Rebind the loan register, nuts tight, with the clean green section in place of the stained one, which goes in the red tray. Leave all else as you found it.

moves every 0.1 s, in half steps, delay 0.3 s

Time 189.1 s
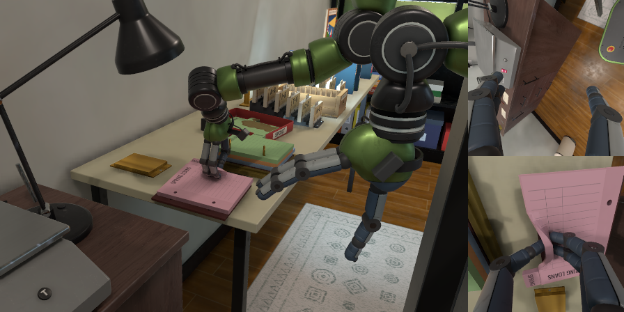C523 R491613487499600498456497410006t500492640i512514644m488515644e564526471 L526571364441581506581559494126t500575645i512426647m488426647e625501340

hold
hold
hold
hold
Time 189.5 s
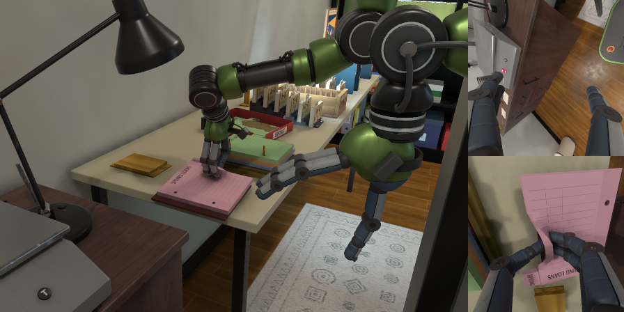C523 R491612487498600496456496410006t500492640i512514644m488515644e565527471 L526571364441581506581559494126t500575645i512426647m488426647e625501340

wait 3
R501500503496500502500
R501496503491500504500
R501490503483500508500
R499484502476500511500
R501478503470498514500
R501472503466498516500
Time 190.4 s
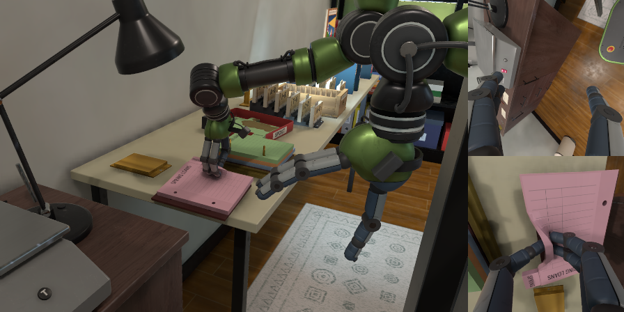C523 R491611486496600492456491411006t500492640i512514644m488515644e566527471 L526571364441581506581559494126t500575645i512426647m488426647e625501340

R501470503462498519500
R501468503459500519500
R501464506459500519500
R502456508459500519500
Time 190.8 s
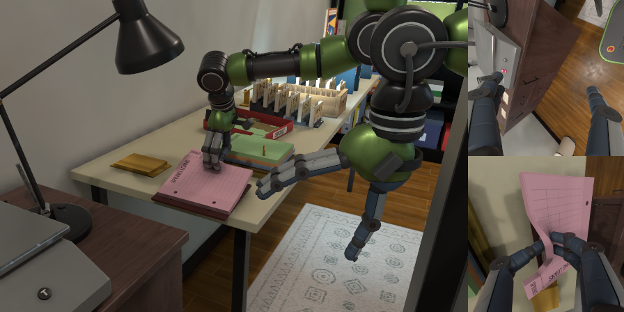C523 R491606486487595472458470414006t500492640i512514644m488515645e572527471 L526571364441581506581559494126t500575645i512426647m488426647e625501340

R503440514461500520500
R504430519461500520500
R510428525461500520500
R516434534462500519500
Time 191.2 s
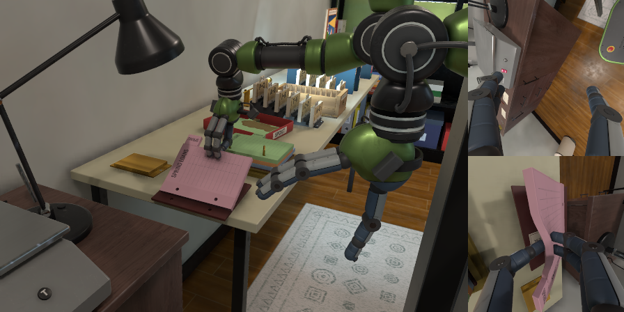C523 R491599486478585453463448423006t500492640i512514644m488515645e574527470 L526571364441581506581559494126t500575645i512426647m488426647e625501340

R532444554467500515500t500515492i500485494
R545458574475500510500
R560476592484498506500
R569492601490498505500
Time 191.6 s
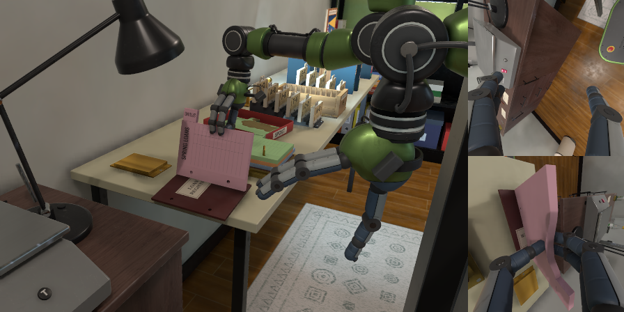C523 R493586490468569435470427438006t500492640i512514644m488515645e574527469 L526571364441581506581559494126t500575645i512426647m488426647e625501340

R573502605492500505500
R574506604493500503500
R565508598494500501500
R556508590
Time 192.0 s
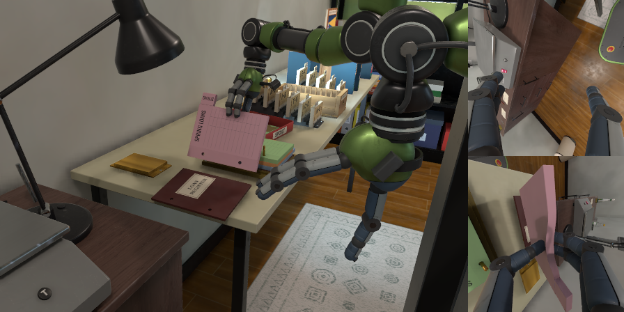C523 R503581505465560428474420446006t500492640i512514645m488515645e571527472 L526571364441581506581559494126t500575645i512426647m488426647e625501340

R546510581498500499500
R539512577
R531520567
R526530557
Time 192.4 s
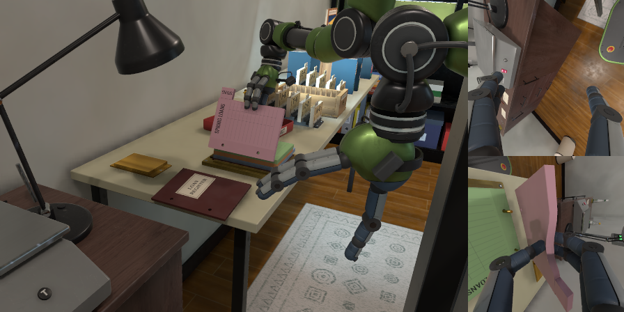C523 R516581523464557426475418449006t500492640i512514645m488515645e567526483 L526571364441581506581559494126t500575645i512426647m488426647e625501340

R519540545
R515546536
R512548529
R510548525
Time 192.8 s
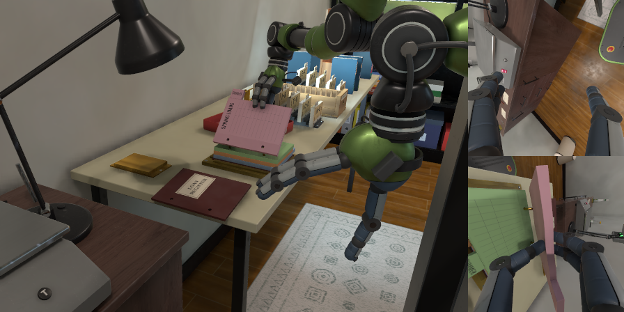C523 R520584532464557426475418449006t500492640i512514645m488515645e565525489 L526571364441581506581559494126t500575645i512426647m488426647e625501340

R508546521
R505544518
R505540515
R503534514
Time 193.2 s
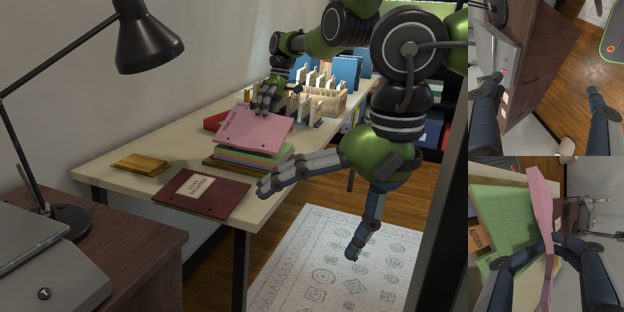C523 R522592537464557426475418449006t500492640i512514645m488515645e564523496 L526571364441581506581559494126t500575645i512426647m488426647e625501340

R502522511
hold
R500508504
hold
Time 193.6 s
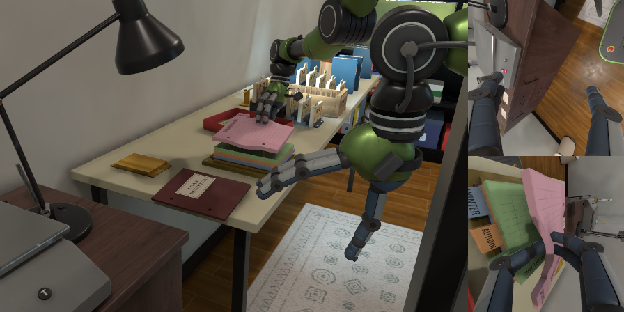C523 R523597539464557426475418449006t500492640i512514645m488515645e563522499 L526571364441581506581559494126t500575645i512426647m488426647e625501340

hold
hold
hold
R498508506
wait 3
R500508507
R501508510500502500500
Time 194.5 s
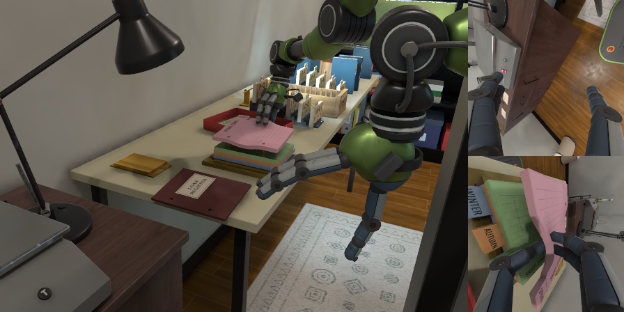C523 R523598539464557426475418449006t500492640i512514645m488515645e563522500 L526571364441581506581559494126t500575645i512426647m488426647e625501340

R501508513
R503508514
R505508515
R505508515
R505508515
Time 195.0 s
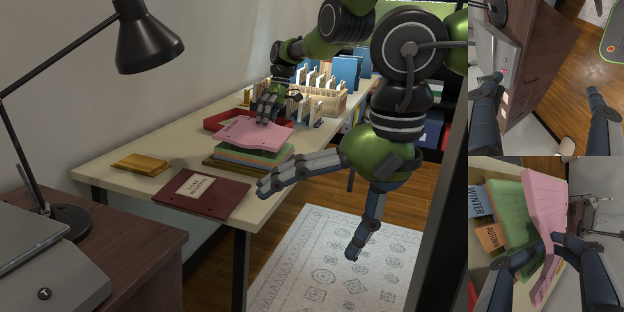C523 R523598540464557427474418449006t500492640i512514645m488515645e563522500 L526571364441581506581559494126t500575645i512426647m488426647e625501340

R505508515
R505508515
R503508514
R502508511
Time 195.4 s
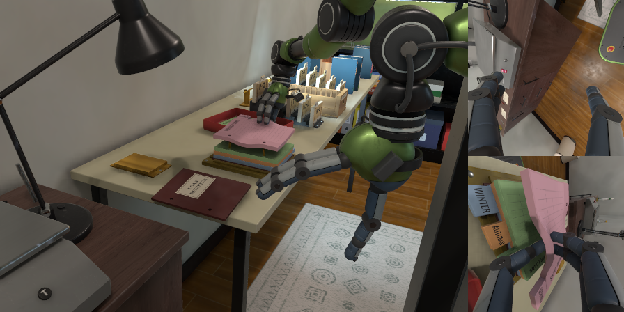C523 R524598542464557426475418449006t500492640i512514645m488515645e563521502 L526571364441581506581559494126t500575645i512426647m488426647e625501340

R501508510
R500512507
R498516506
R500518504503500499500
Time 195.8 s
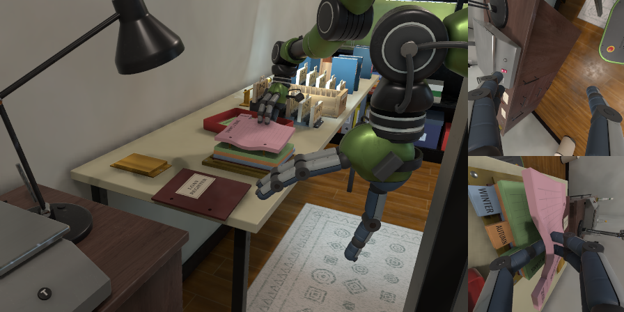C523 R525598542464557426474418449006t500492640i512514645m488515645e563520503 L526571364441581506581559494126t500575645i512426647m488426647e625501340

R500518504507500497500
R498520503514500492500
R499524502521500490500
R499524502524500489500
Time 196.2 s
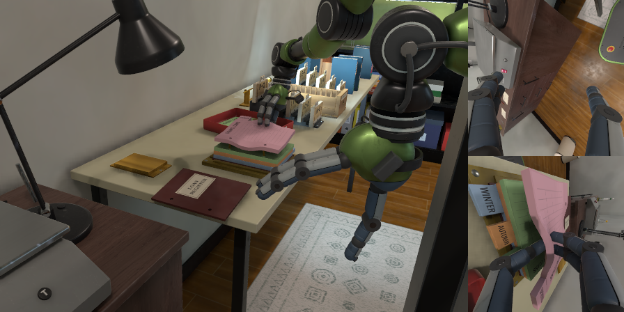C523 R525600542464558427474418448006t500492640i512514645m488515645e563520504 L526571364441581506581559494126t500575645i512426647m488426647e625501340

R499522502524500489500
R498516503518500490500
R500514504511500493500
R500510504
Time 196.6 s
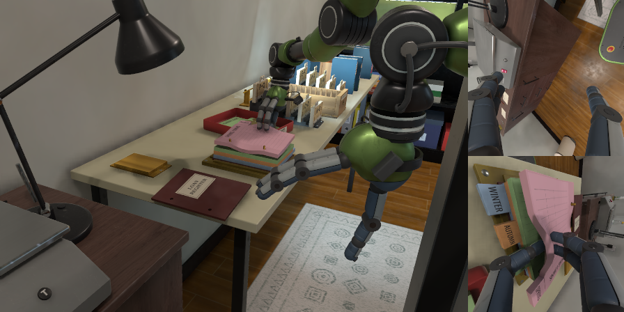C523 R525603542467568434470427439006t500492640i512514645m488515645e563522498 L526571364441581506581559494126t500575645i512426647m488426647e625501340

hold
hold
R501504506502500501500t500512494i500488496m500488496
R501502506503500499500t500504498i500496499m500496499
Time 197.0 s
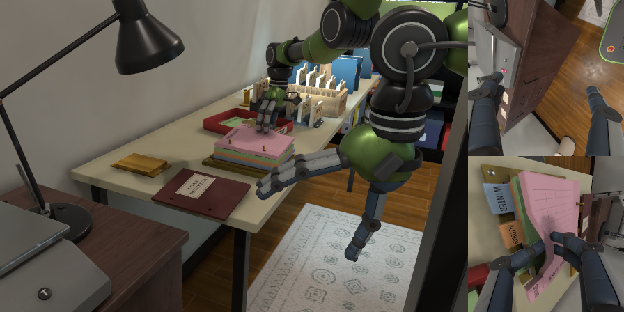C523 R525604542470574439467433434006t500492640i512514645m488515645e564524494 L526571364441581506581559494126t500575645i512426647m488426647e625501340

R502502508t500499500i500501500m500501500
R502500508t500498500i500502499m500502499
R502500508501500498500t500497500i500503499m500503499
R502500508503500499500t500496500i500504500m500504500
R501502506503500499500t500488503i500508501m500508501
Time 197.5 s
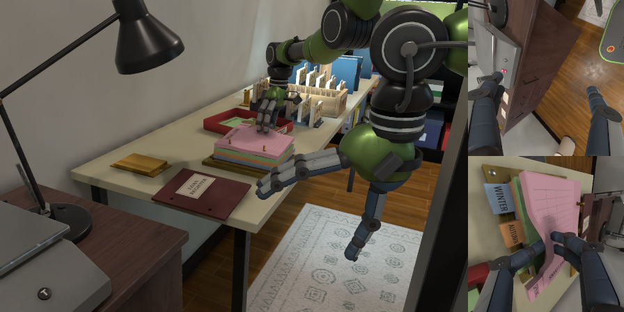C523 R525604542470575440467434433009t500491640i512516645m488516645e564524493 L526571364441581506581559494126t500575645i512426647m488426647e625501340

R502502508503500499500t500487504
R504502512504500498500t500489504m500505501
R507502519t500493502i500503501
R509502523504500498500m500501501
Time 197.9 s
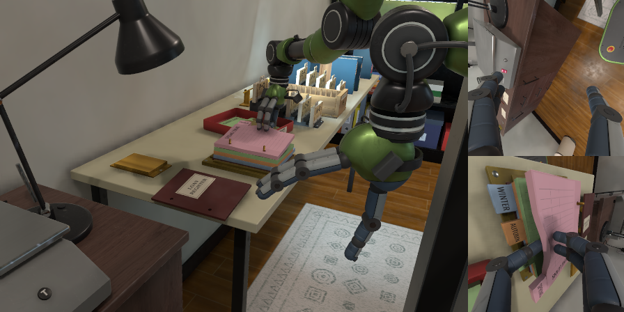C523 R525603543471576442466435432022t500483642i512522645m488522645e564524492 L526571364441581506581559494126t500575645i512426647m488426647e625501340

R510500525504500498500m500501501
R509496523508500495500
R505490518511500493500
R504480509518500490500
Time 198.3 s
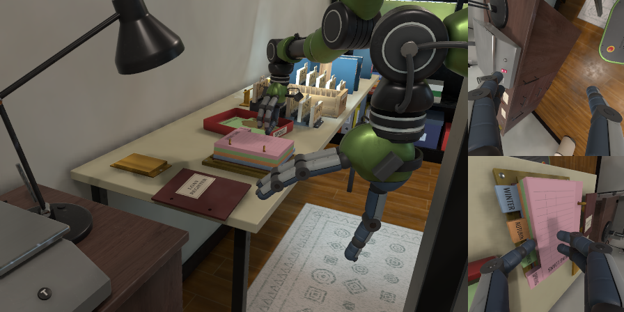C523 R526602546472577443466437431035t500474645i512526646m488525646e564524493 L526571364441581506581559494126t500575645i512426647m488426647e625501340

R500472507521500490500
R501474506521500490500
R501484506516500494500
hold
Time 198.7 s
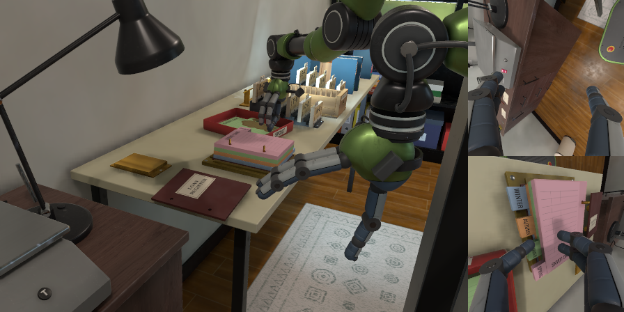C523 R527600548475582448463442427036t500473645i512526646m488526647e565524491 L526571364441581505581559494126t500575645i512426647m488426647e625501340

R500502504
hold
hold
Rt500499501
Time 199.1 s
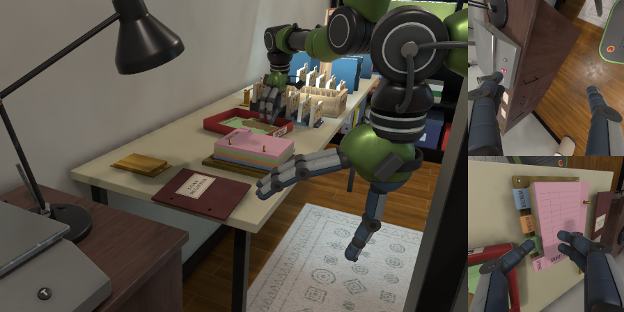C523 R528596549478588458461452421036t500473645i512526646m488526647e566525485 L526571364441581506581559494126t500575645i512426647m488426647e625501340

Rt500495501i500505500m500504500
R498504499502500497500t500487500i500513500m500513500
R494504494508500495500t500479500i500521500m500521500
R489502484514500492500t500474500i500526500m500526500
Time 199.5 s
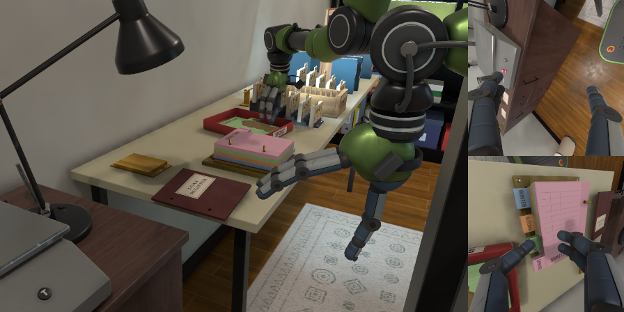C523 R528596549478588457461452421037t500472646i512526646m488526647e566525485 L526571364441581506581559494126t500575645i512426647m488426647e625501340

R487500473520498491500t500478500i500522500m500522500
R481498462527498487500
R478498453532498483500m500507499
R476496449535500482500
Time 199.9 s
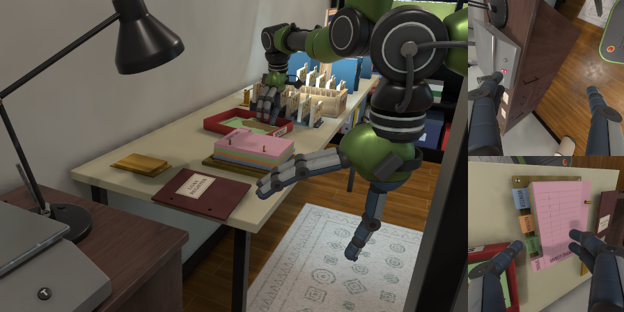C523 R527595547481591462459458419081t500450646i512548647m488548647e567526482 L526571364441581505581559494126t500575645i512426647m488426647e625501340

R476496449537500483500
R478498456533498485500
R481498462529498488500
R487500473520498491500
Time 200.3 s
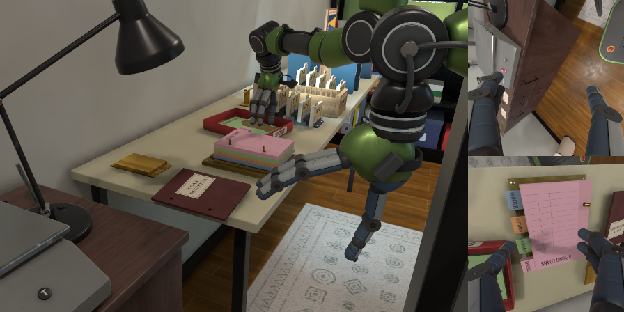C523 R523594537493598484457482412100t500441646i512558647m488558647e573527469 L526571364441581505581559494126t500575645i512426647m488426647e625501340

R492502483513500494500
R495504492
hold
hold
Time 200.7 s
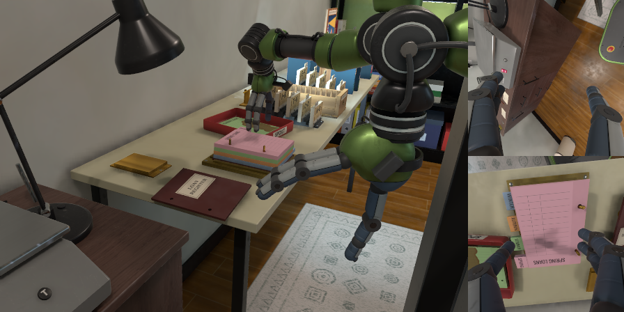C523 R520593532499600498457498410100t500441646i512558647m488558646e577527466 L526571364441581506581559494126t500575645i512426647m488426647e625501340

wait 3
R499504502
hold
hold
Rt500492500i500509500m500508500
Rt500486500i500514500m500513500
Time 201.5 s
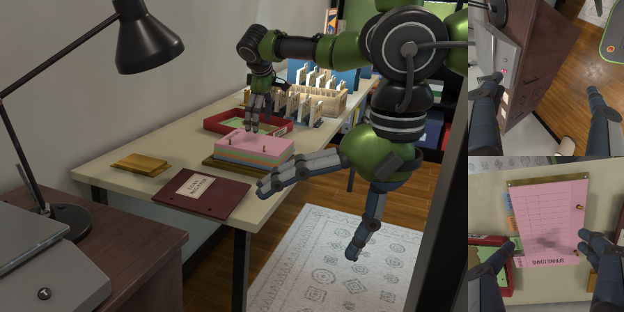C523 R520593531500600499457499410100t500441646i512558647m488558646e578526466 L526571364441581506581559494126t500575645i512426647m488426647e625501340

Rt500477494i500524494m500523494
Rt500473488i500527488m500527488
Rt500471482i500530483m500530483
Rt500478485i500523486m500524486
hold
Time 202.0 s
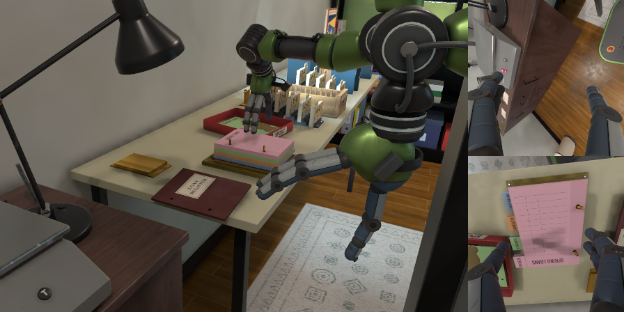C523 R520593531500600499457499410126t500428645i512571646m488571646e578526466 L526571364441581506581559494126t500575645i512426647m488426647e625501340

hold
Rt500496497m500501499
R497504498t500505504i500495503m500494504
R491506487t500506504
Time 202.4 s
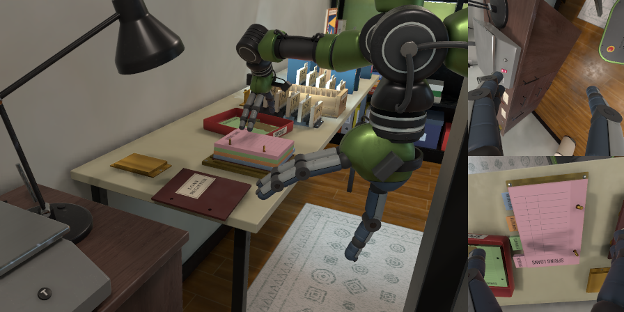C523 R520593531500600499457499410126t500401630i512601630m488601629e578526466 L526571364441581506581559494126t500575645i512426647m488426647e625501340

R479508470t500505504
R467510448t500503501i500495502m500495502
R452514427t500501501i500499501m500498501
R440516408t500509505i500493504m500493504
R431518397t500503502i500498502m500498502
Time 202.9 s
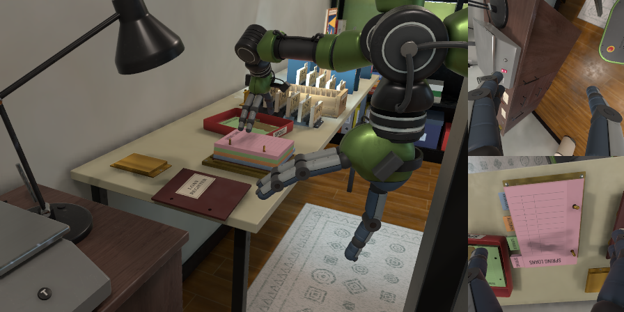C523 R518594527500600500457499410126t500404632i512597632m488597632e579526466 L526571364441581506581559494126t500575645i512426647m488426647e625501340

R429520391t500499499i500499500m500499500
R429526391
R430532394498500499500m500501499
R432542395501500498500
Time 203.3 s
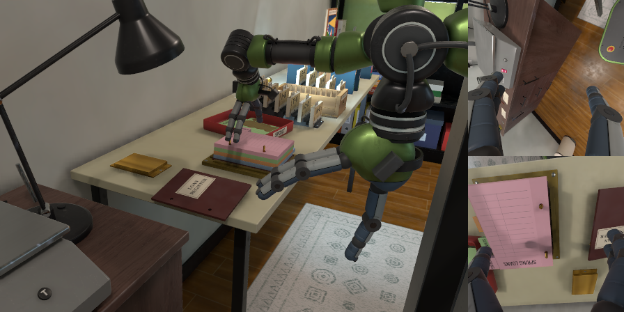C523 R509595513500600500457500410126t500410635i512592635m488592635e579527468 L526571364441581505581559494126t500575645i512426647m488426647e625501340

R433550396504500498500
R439556402504500498500
R446556414504500498500
R457548433
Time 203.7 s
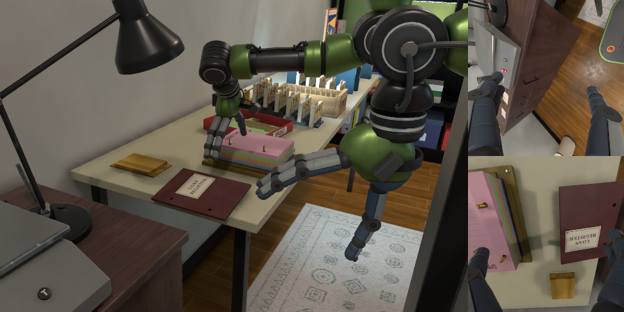C523 R496600494501600501457501410126t500406633i512593634m488593634e572527471 L526571364441581505581559494126t500575645i512426647m488426647e625501340

R471536453503500499500
R483522475
hold
R498504499
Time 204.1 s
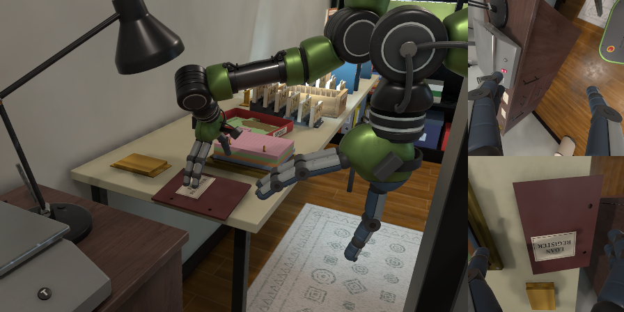C523 R487610478502600504457505410126t500406633i512594634m488593634e559526470 L526571364441581506581559494126t500575645i512426647m488426647e625501340

hold
hold
hold
hold
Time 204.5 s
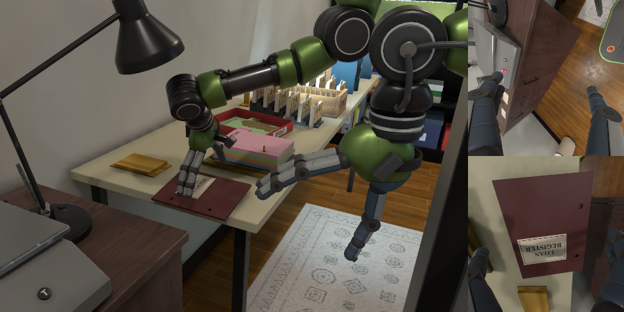C523 R484612475502600505457506410126t500406633i512594634m488593634e555525469 L526571364441581506581559494126t500575645i512426647m488426647e625501340

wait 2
R498512503t500502501i500498501m500499501
R498522503t500507504i500494503m500495503
R498538503t500503502i500497502m500498501
R501548503t500508505i500494504m500494504
R501546503t500498499i500501500m500501500
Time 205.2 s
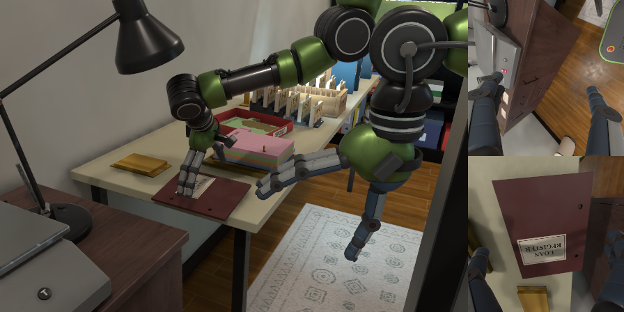C523 R484613475502600505457506410126t500406633i512593634m488593634e554525469 L526571364441581506581559494126t500575645i512426647m488426647e625501340

R499538502i500502499m500501499
R501530503
R499524502m500501499
hold
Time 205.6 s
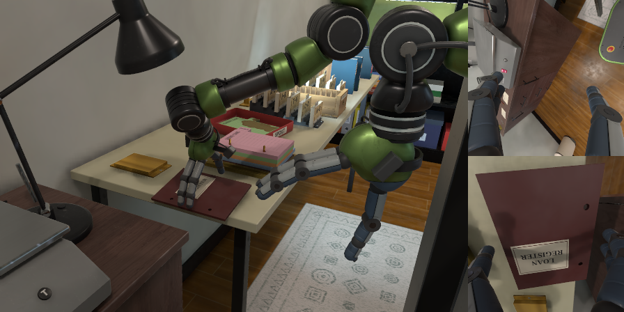C523 R484620475503600505457506410126t500411636i512589637m488590637e550524468 L526571364441581506581559494126t500575645i512426647m488426647e625501340

R501508503
R501504503
Rt500503502i500496503m500496503
Rt500511508i500488508m500488508
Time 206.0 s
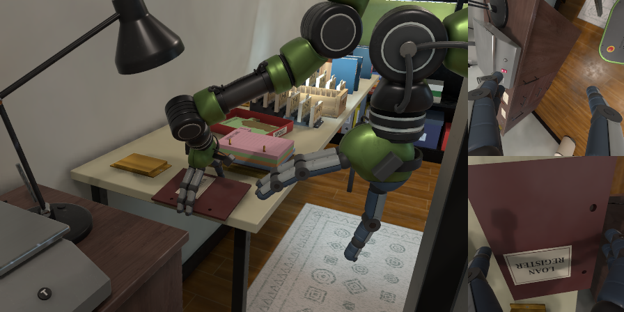C523 R484624475502600505457506410126t500408634i512591635m488591635e547523468 L526571364441581506581559494126t500575645i512426647m488426647e625501340

hold
Rt500501500i500499501m500499501
Rt500504501i500496501m500496501
Rt500511504i500491503m500491503
